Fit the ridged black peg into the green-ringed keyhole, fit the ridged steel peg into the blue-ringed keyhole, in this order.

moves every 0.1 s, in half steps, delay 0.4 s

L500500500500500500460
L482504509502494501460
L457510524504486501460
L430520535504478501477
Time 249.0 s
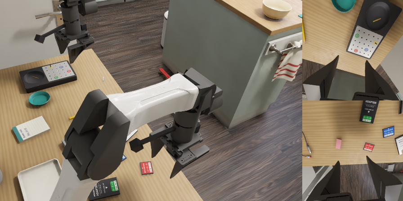C543 R522654351497600500440498580075 L433656467500600498439502579075

L408528546504474501500
L404528553506472499500
L413528555508474499500
L431544547504480501500
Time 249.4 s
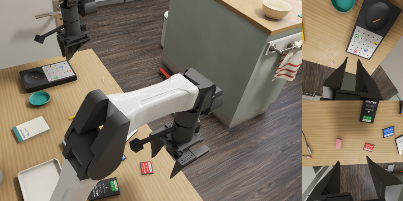C543 R522654351497600500440498580075 L432657467499600498438501578022

L449566533500488503500
L469566521499494504500
L486554514
hold
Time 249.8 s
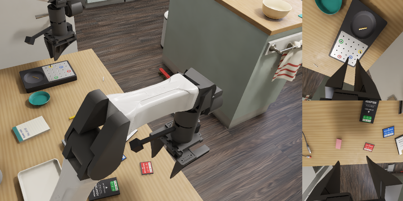C543 R522654351497600500440498580075 L418663473497600496426500568022

hold
hold
hold
L492516501
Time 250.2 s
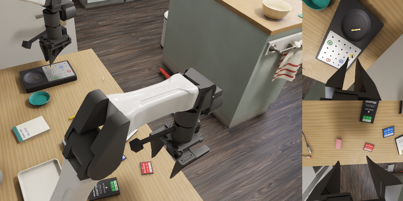C543 R522654351497600500440498580075 L413669475496600494423500564022

hold
hold
L494506501502486501500
L497498500504470498500
L498498499506454499500
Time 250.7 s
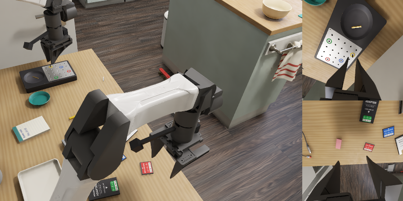C543 R522654351497600500440498580075 L414670476497600496423500564022

L497498500506444499500
L497500500507440501500
L496500502508438499500
L497500503508438499500
L499500502508438499500
L499500504508440499500
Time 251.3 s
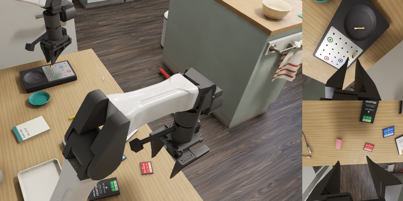C543 R522654351497600500440498580075 L413671476497600495416500554022

L499500504510442500500
L499498504510454500500
hold
L499492507508478499500
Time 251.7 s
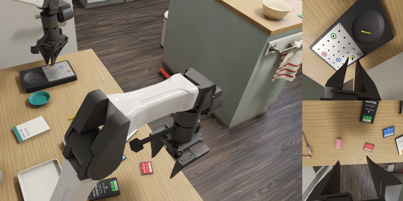C543 R522654351497600500440498580075 L413672475497600495405498532022

hold
hold
hold
hold
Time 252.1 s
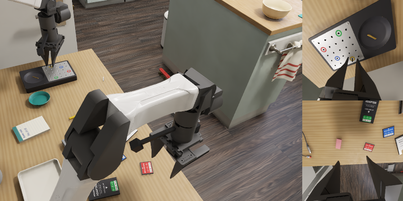C543 R522654351497600500440498580075 L413673475497600496401497512022

L494492508506496499478
hold
hold
hold
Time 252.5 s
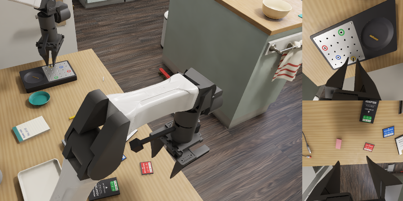C543 R522654351497600500440498580075 L414673475497600496400497508022

hold
hold
hold
hold
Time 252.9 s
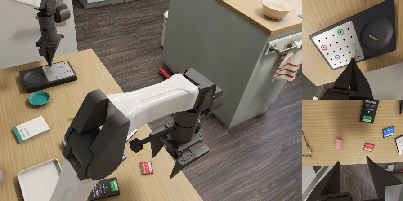C543 R522654351497600500440498580075 L413673475496600496400496507001

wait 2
L501474508505498497507
L504458511507498495500
L505444509
L505432509507502495500
L507430504508510496500
L508436496508524496500
L508456484506536499500
L506478471504548501500
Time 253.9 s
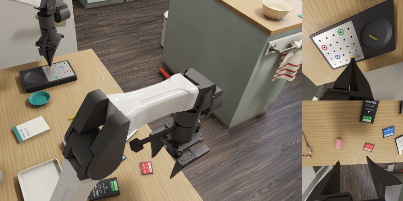C543 R522654351497600500440498580075 L413672475496600496400496507002

L508488468504554501500
L510492469504558501500
L507492469504558501500
L507492472506558499500
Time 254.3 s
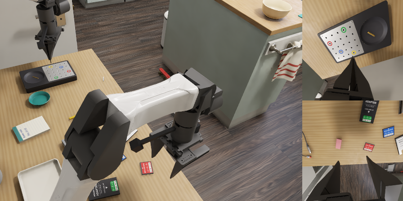C543 R522654351497600500440498580075 L414665475497600498401498512002

L509492474504558498500
L510490475505558497500
L512492476504558495500
L513494475505558494500
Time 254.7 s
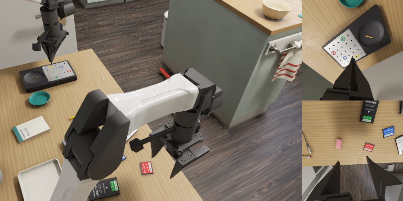C543 R522654351497600500440498580075 L417665471497600498406497535002

L512494473504558495500
L512496473505558494500
L514494473504560493500
L516500471502558491500
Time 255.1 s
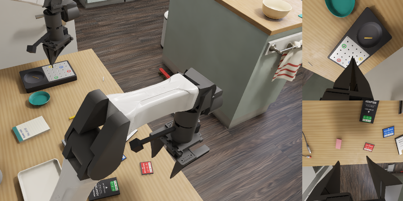C543 R522654351497600500440498580075 L419665466496600499417498556002

L513518475498552496500
L507536479497544500500
L504538485496532502500
L502532491
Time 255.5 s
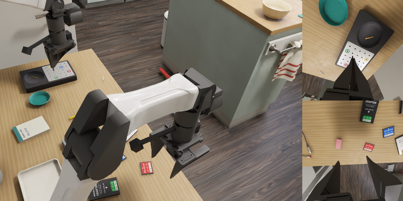C543 R522654351497600500440498580075 L420665462497600499433499575002

hold
hold
hold
hold
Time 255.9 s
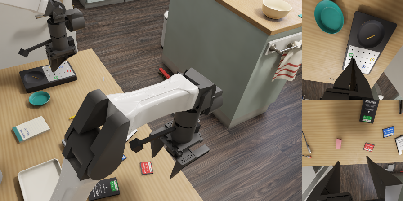C543 R522654351497600500440498580075 L421667459497600499450499587002

hold
L502518494493518499490
L505518497490532497500
L510520498487544494500
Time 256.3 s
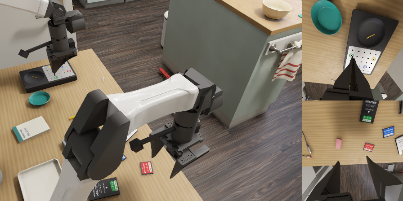C543 R522654351497600500440498580075 L422668459498600500453499588002

L511522499484550492500
L511520499486544491500
hold
hold
hold
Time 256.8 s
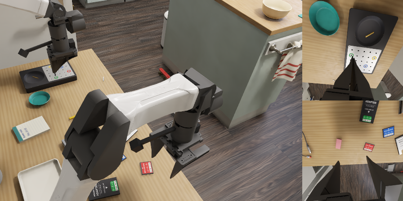C543 R522654351497600500440498580075 L422669460499600499460501592001

L504512495
hold
hold
L498510490493502502500
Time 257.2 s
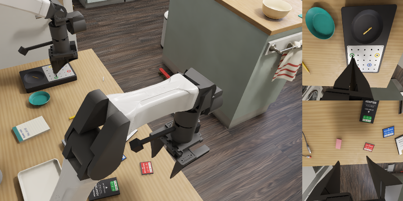C543 R522654351497600500440498580075 L423670460502600495475506597001

L491508485491502505500
L490510484
L490512484489502507500
L491516485
L493518486491502508500
hold
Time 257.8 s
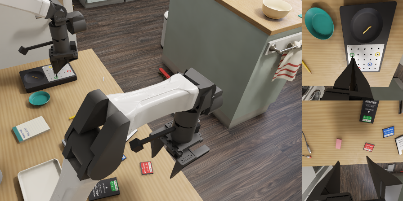C543 R522654351497600500440498580075 L423670460502600494477506597001

L495518488491502508500
hold
hold
hold
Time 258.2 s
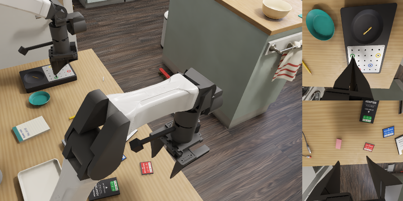C543 R522654351497600500440498580075 L423670459501600493477507597001

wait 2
L499516494495502503509
L501522498496502505500
L503524500
L503526500
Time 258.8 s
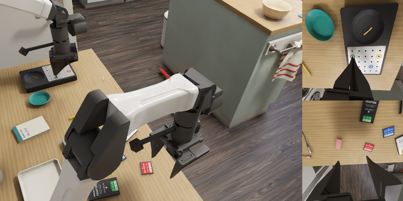C543 R522654351497600500440498580075 L423671459500600492477508597001

L501526498496502505500
L501526498
L501524498496502505500
hold
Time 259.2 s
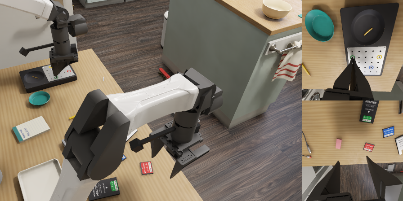C543 R522654351497600500440498580075 L423672459499600491477508597002

hold
hold
hold
L502506501500500500490
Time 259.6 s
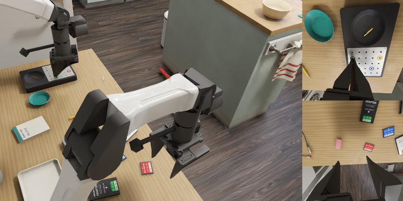C543 R522654351497600500440498580075 L423673459498600491477509597002

L503496503501500498512
L503492503
hold
hold
L505490504503500497500
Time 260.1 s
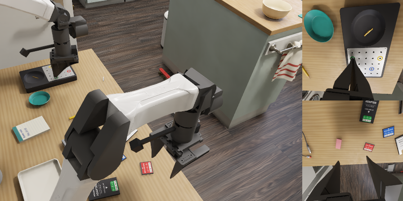C543 R522654351497600500440498580075 L423673459498600491477509597002

L508472506504498495500
L514456509504492495503
L527458512506482499500
L543468514506470505500
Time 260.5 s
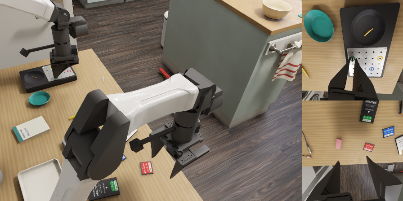C543 R522654351497600500440498580075 L422673459498600491477509597014

L551486514504458508500
L551504511503450513500
L549516507501446514500
L549514507503442513500
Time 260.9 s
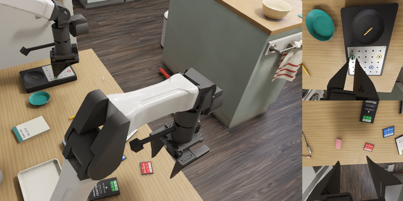C543 R522654351497600500440498580075 L423670460499600491475508597017

L554506510505440509500
L557504513506440508500
L557506513505438509500
L555508512504440508500
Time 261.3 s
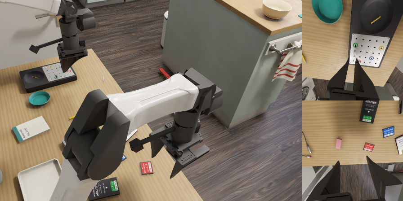C543 R522654351497600500440498580075 L431668463499600493459506591017

L555510509502440510500
L553510508502440510500
L555512506504440511500
L555512506504438511500
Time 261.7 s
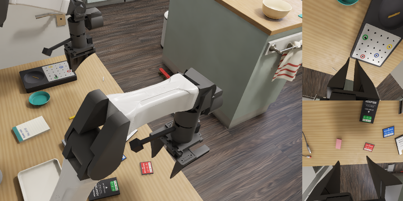C543 R522654351497600500440498580075 L439668465500600495438504578017

L553514508504438511500
L552514509503438513500
L551516511501438511500
L551516511501440511500
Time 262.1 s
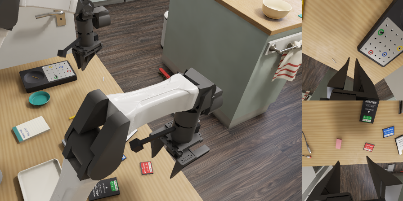C543 R522654351497600500440498580075 L447669467500600496420502560017

L550516508502440510500
L550518505502440507500
L555526506503440503500
L556538507503442500500
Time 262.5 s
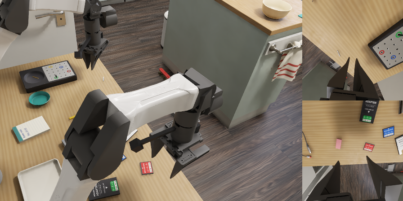C543 R522654351497600500440498580075 L455669470499600498408500538017

L542556503502452507500
L526568500499466514500
L514564499499478514500
hold
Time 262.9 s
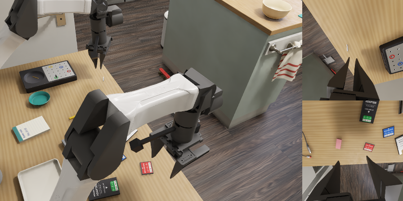C543 R522654351497600500440498580075 L463670472500600499401500514017

hold
hold
L500512497
hold
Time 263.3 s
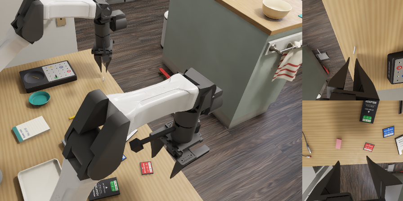C543 R522654351497600500440498580075 L468676473498600498400498496017

hold
L501496498503500500496
L503482500504500495500
L505482491502500494500
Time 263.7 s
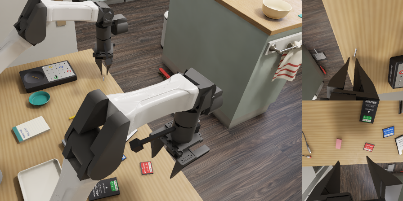C543 R522654351497600500440498580075 L468678473496600497400496493017

L507484485501500493500
L506488484
L505484488
hold
L513474497
